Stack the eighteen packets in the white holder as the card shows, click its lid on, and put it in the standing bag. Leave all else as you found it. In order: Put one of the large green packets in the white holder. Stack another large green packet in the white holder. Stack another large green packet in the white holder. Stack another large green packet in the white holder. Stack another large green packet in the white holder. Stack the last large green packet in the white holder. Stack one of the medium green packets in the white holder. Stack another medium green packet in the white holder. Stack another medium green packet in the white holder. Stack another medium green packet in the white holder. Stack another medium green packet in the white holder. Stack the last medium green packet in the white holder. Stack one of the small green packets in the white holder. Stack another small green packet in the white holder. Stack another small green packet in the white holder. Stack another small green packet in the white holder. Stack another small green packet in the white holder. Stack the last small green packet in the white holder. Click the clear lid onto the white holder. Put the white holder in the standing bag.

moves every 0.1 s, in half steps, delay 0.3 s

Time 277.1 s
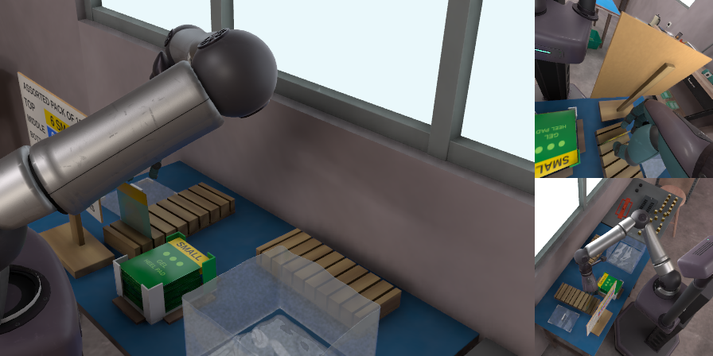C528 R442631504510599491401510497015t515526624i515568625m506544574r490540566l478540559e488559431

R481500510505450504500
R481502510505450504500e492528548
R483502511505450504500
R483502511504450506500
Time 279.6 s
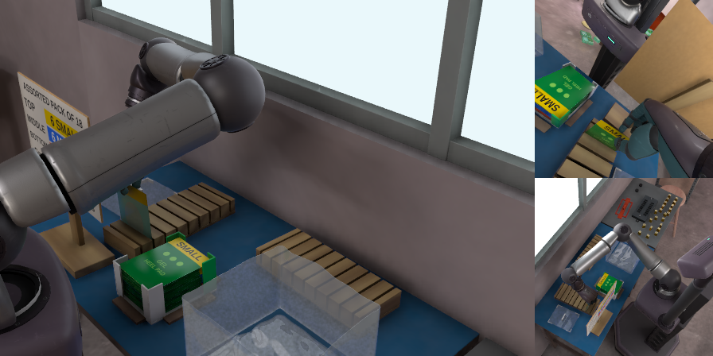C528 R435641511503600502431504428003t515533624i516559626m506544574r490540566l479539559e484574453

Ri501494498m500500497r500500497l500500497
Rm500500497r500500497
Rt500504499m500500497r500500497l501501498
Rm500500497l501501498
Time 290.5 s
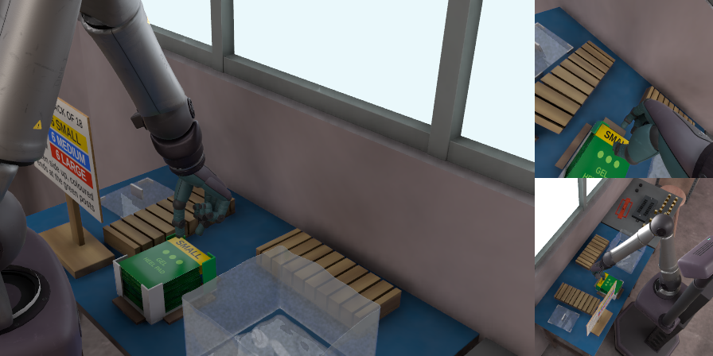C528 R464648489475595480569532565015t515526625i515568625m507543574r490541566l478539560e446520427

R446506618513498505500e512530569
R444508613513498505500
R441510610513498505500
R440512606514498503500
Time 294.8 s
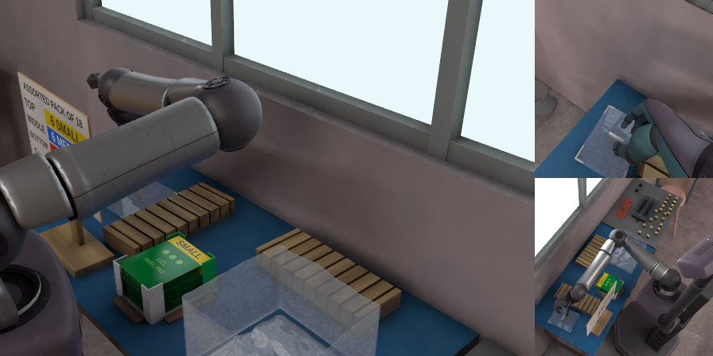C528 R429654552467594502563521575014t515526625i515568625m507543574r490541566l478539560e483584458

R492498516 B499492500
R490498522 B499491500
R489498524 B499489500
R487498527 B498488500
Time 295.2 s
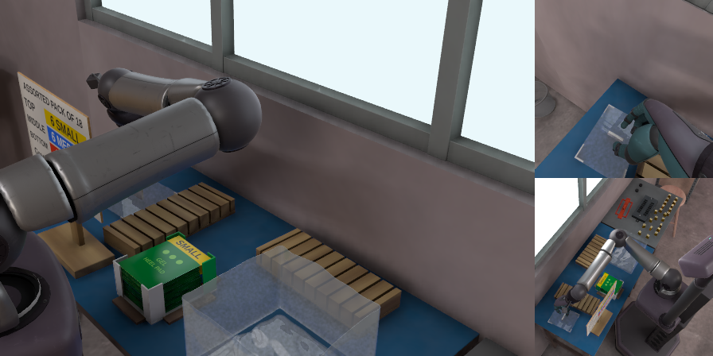C528 R430654551467594502563521575014t515526625i515568625m507543574r490541566l478539560e483584458

R487498529 B498486500
R485498533 B498485500
R486498535e478514528 B498485500
R483498538 B497484500
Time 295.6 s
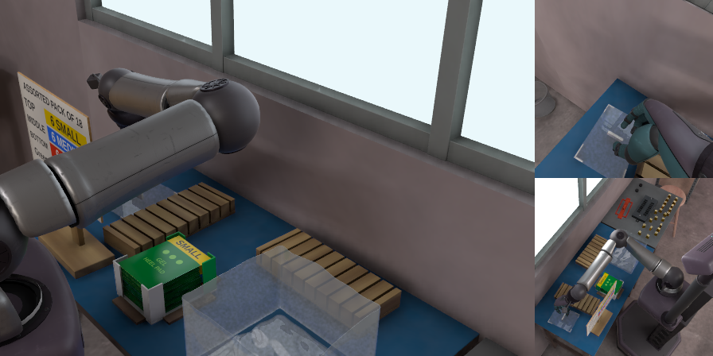C528 R430654551467594502563521575014t515526625i515568625m507543574r490541566l478539560e482584457

R483498538 B497484500
R483498538 B498484500
R485498539 B498484499
R484500541 B498483500
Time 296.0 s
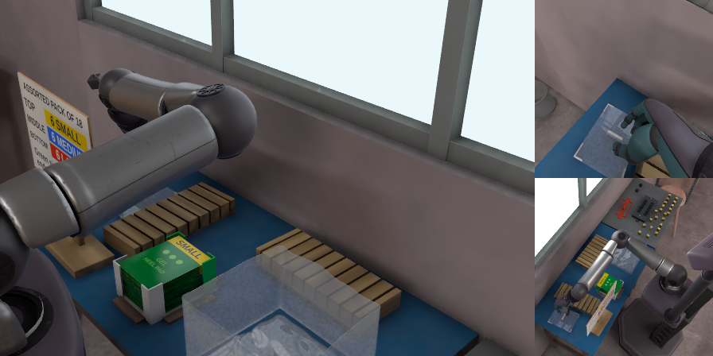C528 R430654551467594502563521575014t515526625i515568625m507543574r490541566l478539560e481585455

R483498539 B498484500
R482498536e470512529 B498485500
R485498535e470514529 B498486500
R485498533e474516524 B498486500
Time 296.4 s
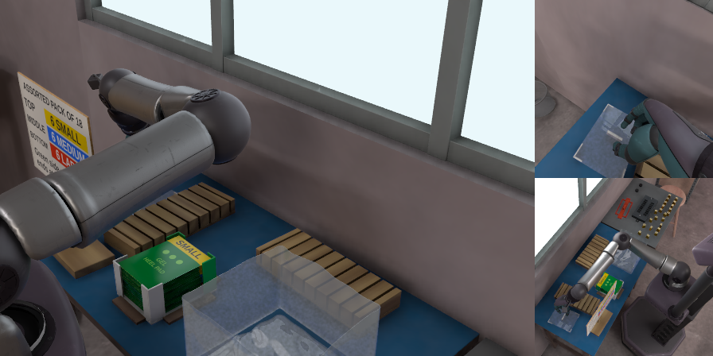C528 R430654551467594502563521575014t515526625i515568625m507543574r490541566l478539560e479586454

R487496529 B498487500
R487496527 B498489500
R489498524 B498491500
R490498522 B499492500
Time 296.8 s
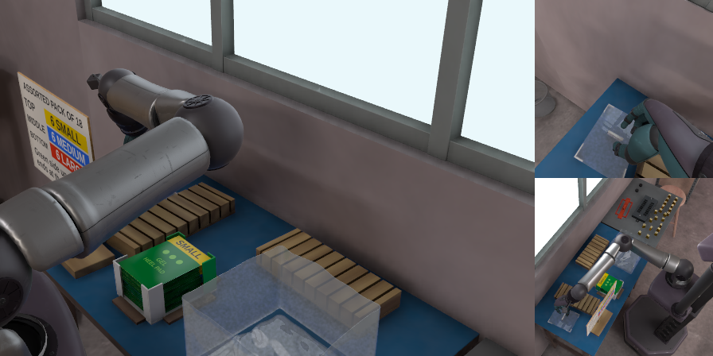C528 R430654551467594502563521575014t515526625i515568625m507543574r490541566l478539560e477588452

R492498514 B499494500
R494498510 B500496500
B500498500
hold
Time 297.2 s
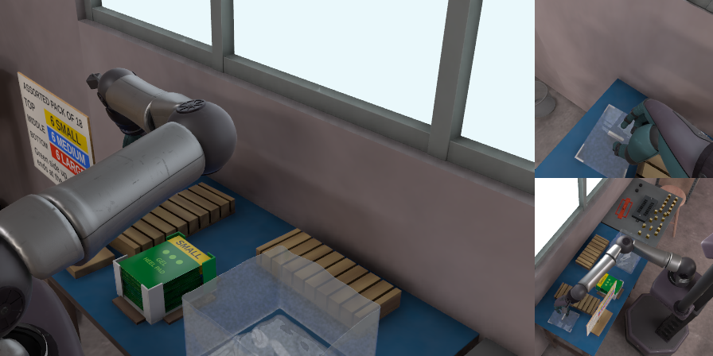C528 R429654552467594502563521575014t515526625i515568625m507543574r490541566l478539560e474589451

R500498500
hold
hold
hold
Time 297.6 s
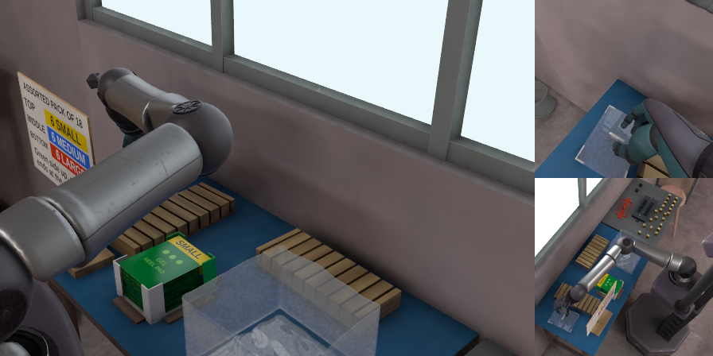C528 R429654552467594502563521575014t515526625i515568625m507543574r490541566l478539560e473589451

R500500496503500497500t500506500i500496500
R498504495507502494500
R498512493513504488500t500506500i500496500
R497520492517506483500t500504500i500496500
R497526492521508480500i500496500
R497532492521508480500t500502499i500498500
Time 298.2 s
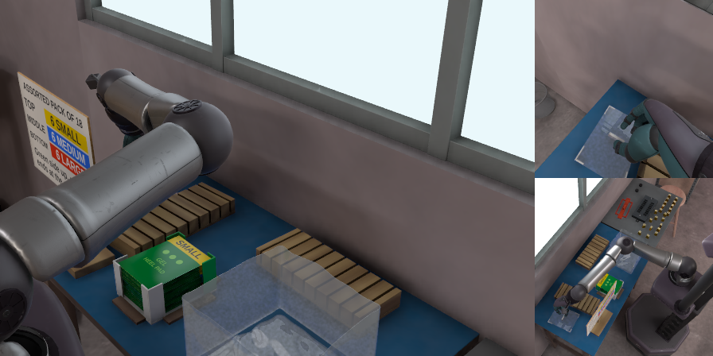C528 R429655552468595503563519575009t515530625i515565625m507543574r490541566l478539560e473589451

R498538495516506485500t500507498i501494499m500500498r500500498l501500498
R498544495t499500500i500498500m499500500r500499500l501500500e496522505
R497544497m500500501
R499538497l500500501
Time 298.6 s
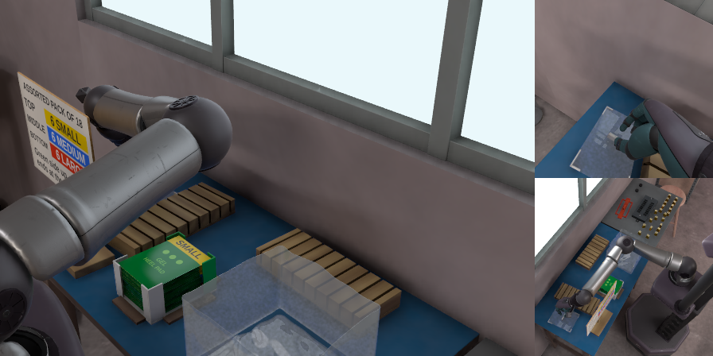C528 R429659552477597513568506574003t515534625i515561625m507543574r490541566l478539560e473588451

R499524497t500498500i500501500
hold
hold
hold
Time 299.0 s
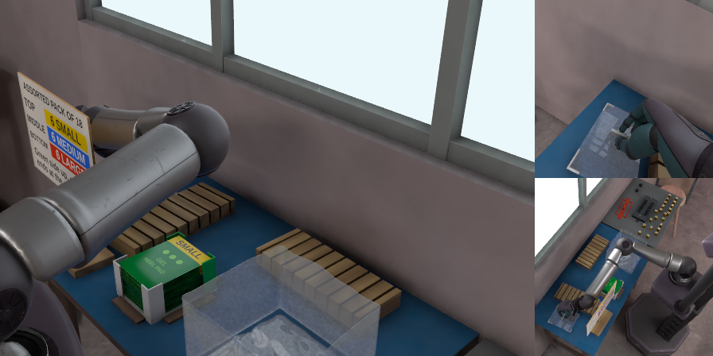C528 R429666552481597518569500573001t515535624i516559625m506543574r490540566l479539559e472591452

hold
Rt500505500i500496500
hold
Ri500496500
Rt500504500i500496500
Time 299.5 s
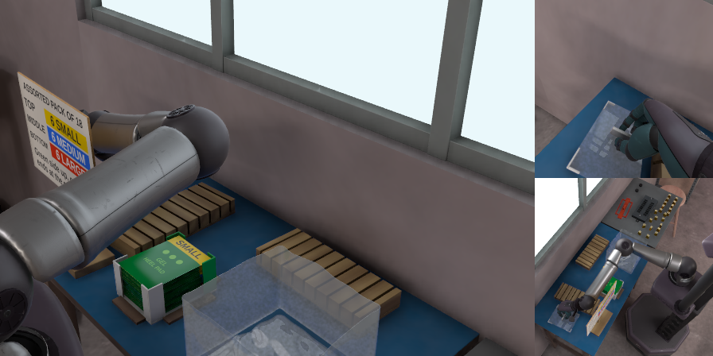C528 R429667552481597518569500573003t515534624i516560625m507543575r490540566l479539560e472591452

Rt500501500i500499500
Rt501502499i501498499m500500498r500501499l500500499
Rm500500497r500501498l500500498
Rt500505499i500496499
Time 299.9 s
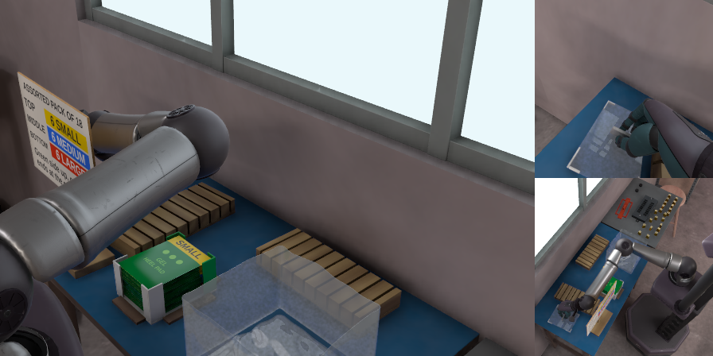C528 R429667552481597518569500573000t515537625i516556626m507543575r490540566l479539560e472591452

Ri500496499m500500498r500500498l500501498
Rt500504499
R501492498
R501482498
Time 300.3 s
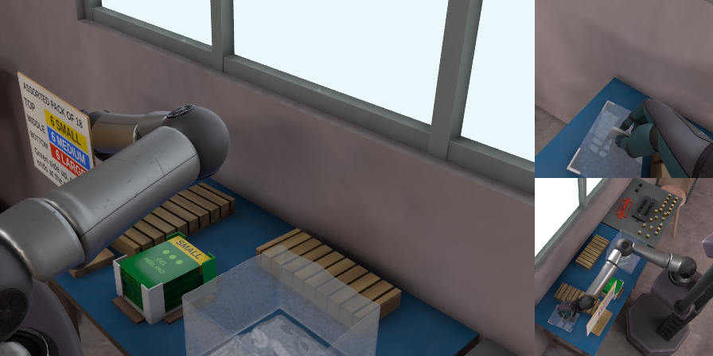C528 R429667552481597518569500573000t515538624i516556626m507543572r491541564l479539558e472591452

R504456501
R506426502
R517404496e513452483
R531394480501502498500e529448468
R551406455
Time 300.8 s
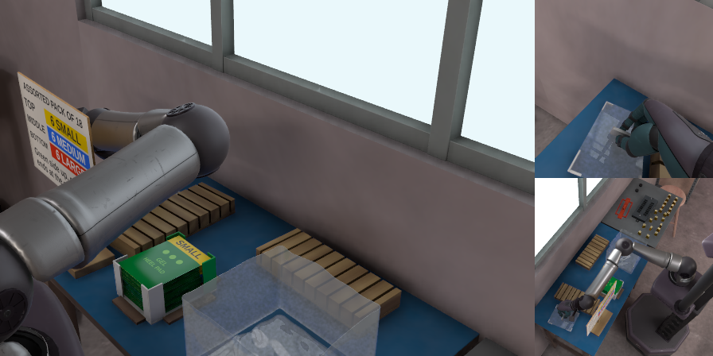C528 R430665552481597518569500573000t515538624i516556626m507543571r491540563l479540557e472590452

R570432428501504498500
R584458408501506496500e574456419
R591476396500508496500e575462411
R593482390500508496500e574466402
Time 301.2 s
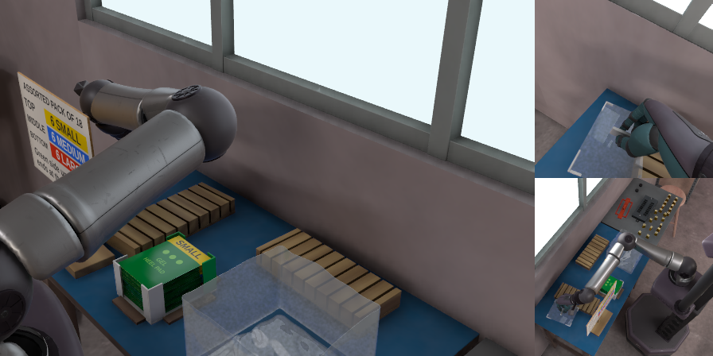C528 R434650550482597518569499572000t515538624i516556626m507543571r491540563l479540557e476582448

R592484389500506496500e570466396
R587486385e563466391
R582488381501504498500e557468385
R577490377e551470378
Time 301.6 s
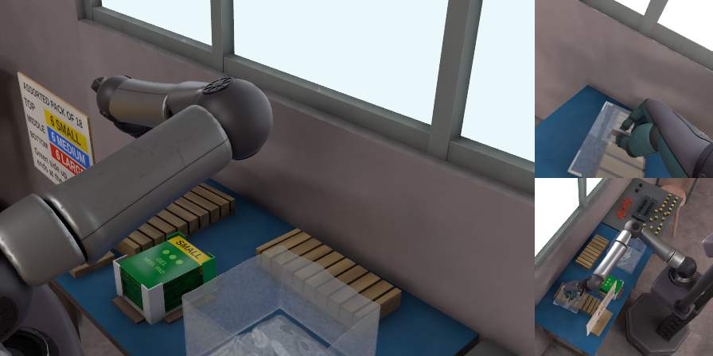C528 R448645536485597519572498570000t515538624i516556626m507543571r491540563l479540557e488575434

R571492375e544472373
R568494372498502499500e537474369
R565494371e528474365
R549496371e522478365
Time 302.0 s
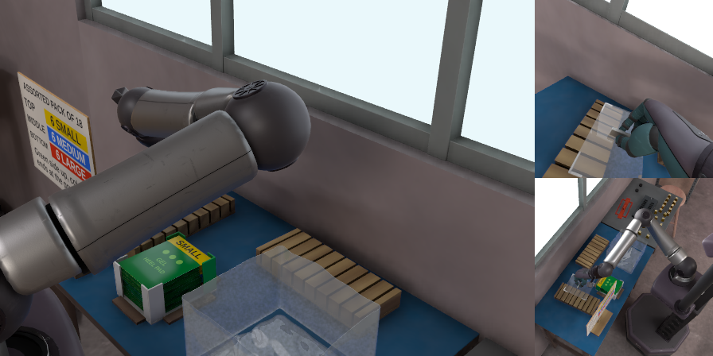C528 R461643518486597520573496568000t515538624i516556626m507543571r491540563l479540557e498570416

R526498371
R489502382
R451504400
R423508421
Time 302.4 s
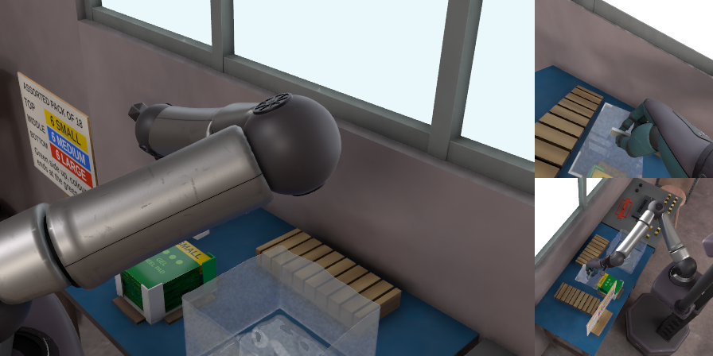C528 R472642498487597520574496567000t515538624i516556626m507543571r491540563l479540557e503565395

R406510438e498494516
R413508454
R430506465
R454502476
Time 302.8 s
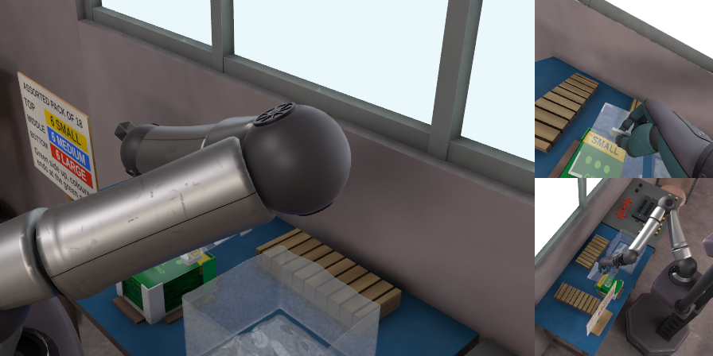C528 R467643481487597520574496567000t515538624i516556626m507543571r491540563l479540557e503562383

hold
R488500493
hold
hold
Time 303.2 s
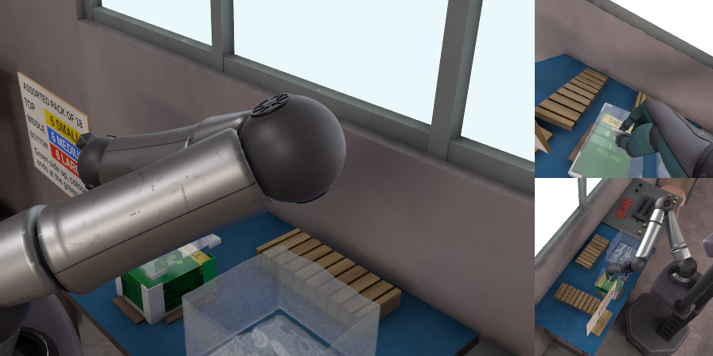C528 R456644475487597520574496567000t515538624i516556626m507543571r491540563l479540557e503562388

hold
R495500496505508493500
R491502495509516486500
R489506496511516483500
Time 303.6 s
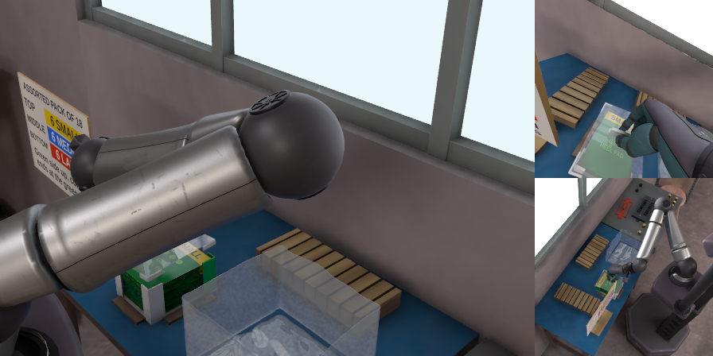C528 R454644474487597519574497567000t515538624i516556626m507543571r491540563l479540557e503562389

R491510496508510486500
R497514497
R500514496
R503510493
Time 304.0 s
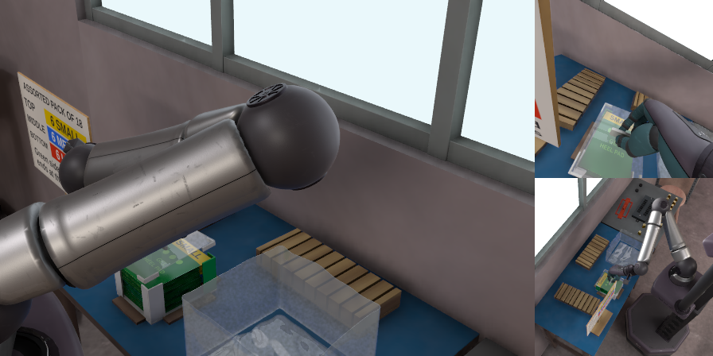C528 R453645474493597523577491563000t515538624i516556626m507543571r491540563l479540557e502562394

R506506490502500501500
R508506490505500504500
R509506493508498507500
R509506499509498510500
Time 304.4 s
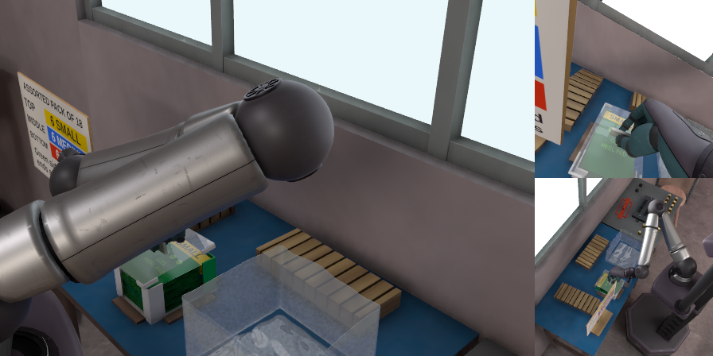C528 R453647474497597525578487561000t515538624i516556626m507543571r491540563l479540557e501563398

R510506506507500509500
R510506508501500509500
R507508509494500510500
R502508505491500512500
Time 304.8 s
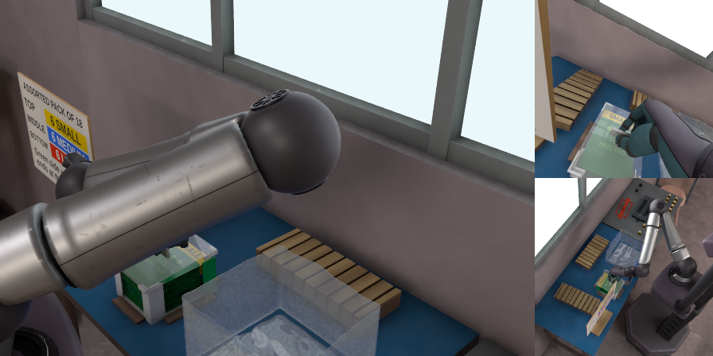C528 R455648473494596528578487561000t515538624i516556626m507543571r491540563l479540557e503565394

R499508502492500510500
R498506499495500507500
Rt501504499m500500499r499500499
hold
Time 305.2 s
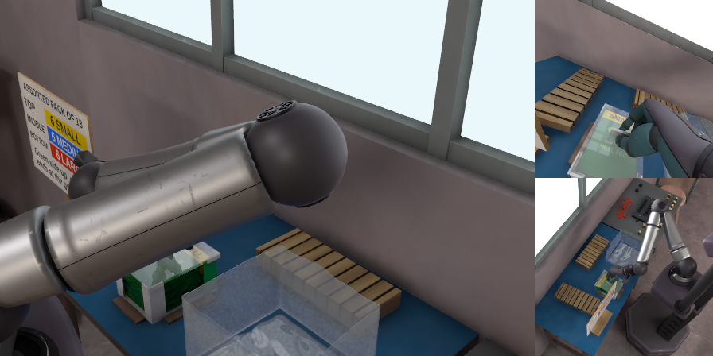C528 R456650474489596526579492561000t515538624i516556626m507543571r491540563l479540557e504566392

hold
R499502497t501505499i501494499
R499506497t502509497i502490497m500500498r500501498l501500498
R499508497t502510497i502489496m500500497r500500497
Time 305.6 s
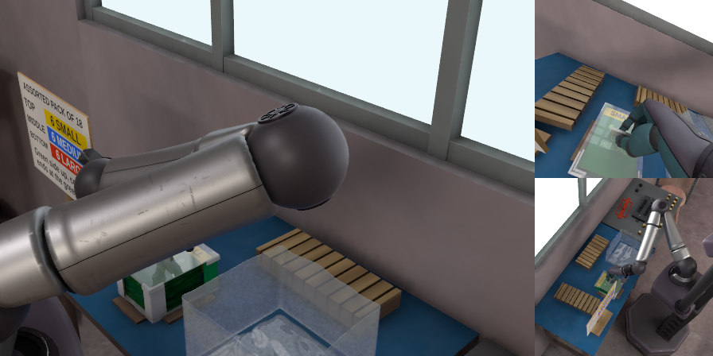C528 R456650474486596524579496561000t515538624i516556626m507543570r490540562l478540557e504566391

R499510497t501510497m500500497r500500497l501501498
R499514497m500500497r500501497l500501498
R499518497m500500497r500501497l500500498
R499522497m500500497l500500498
R499526497497500501500
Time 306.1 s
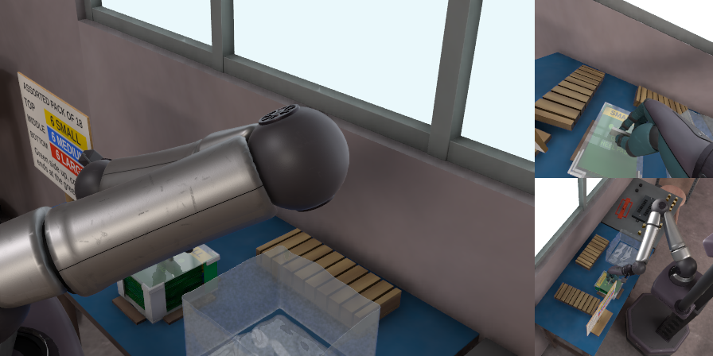C528 R456651474486596525579496561000t515539624i517555625m507543567r490540560l479540555e504567391

R499526497t500510497m500501498r500501499l500501498
R499524497
R499512497
R499500497r500501499
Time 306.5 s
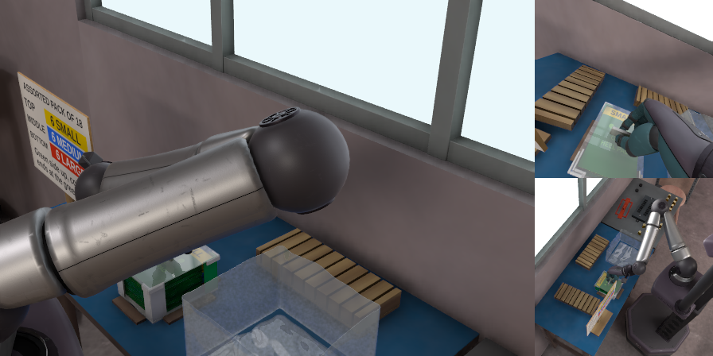C528 R456651474486596525579495561000t516539624i517555625m507544564r490541557l478541552e505567391

R498492499
R499484497
R499474497
R499464497
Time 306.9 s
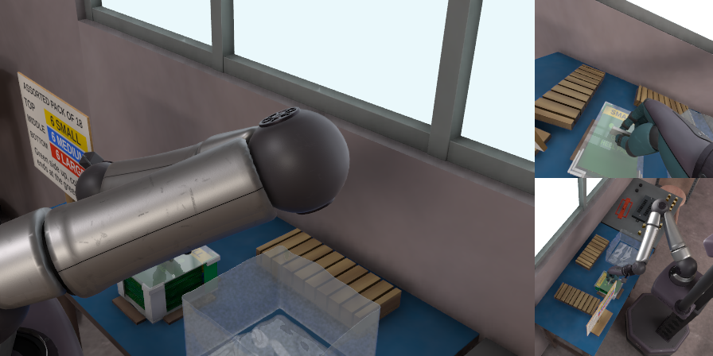C528 R456651474486596524579496562000t516539624i517555625m507545563r490542556l478542551e504567391

R497456497e492476482
R496456499
R499466497t502511496
hold
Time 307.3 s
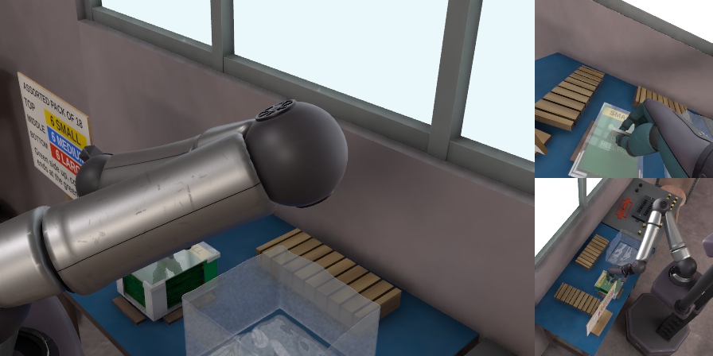C528 R456649474485596524579497561000t515539624i516555625m507545563r490543556l478542551e503564390

hold
hold
hold
hold
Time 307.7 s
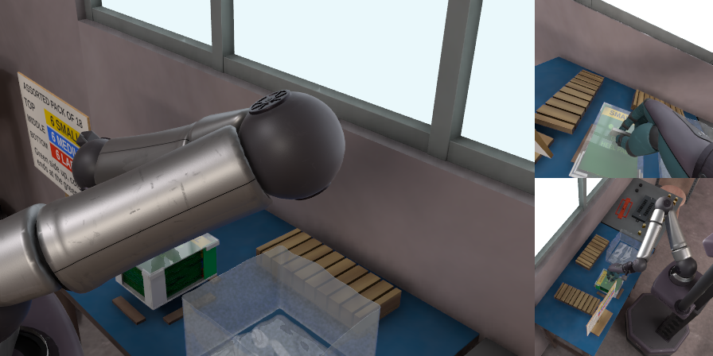C528 R456643474485596524579497561000t515539624i516555626m507545563r490543556l478542551e502561387

hold
hold
hold
hold
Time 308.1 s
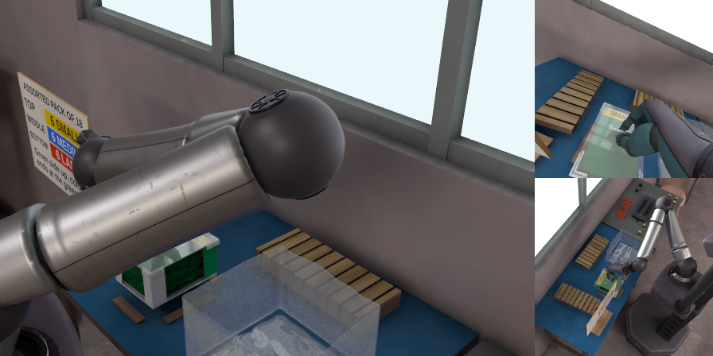C528 R456643474485596524579497561000t515539624i516555626m507545563r490543556l478542551e502561387

hold
hold
hold
Rt503510497
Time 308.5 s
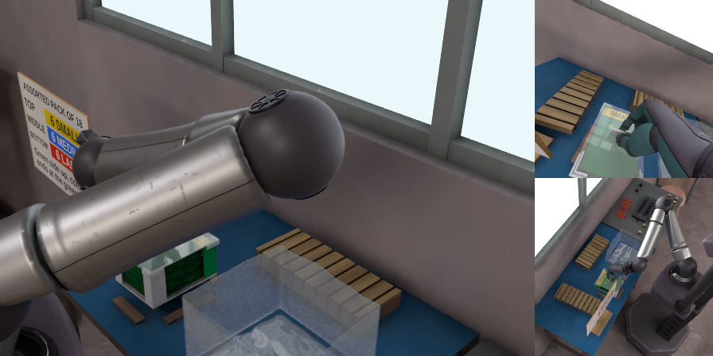C528 R456643474485596524579497561000t515539624i516555626m507545563r490543556l478542551e502561387

hold
hold
hold
hold
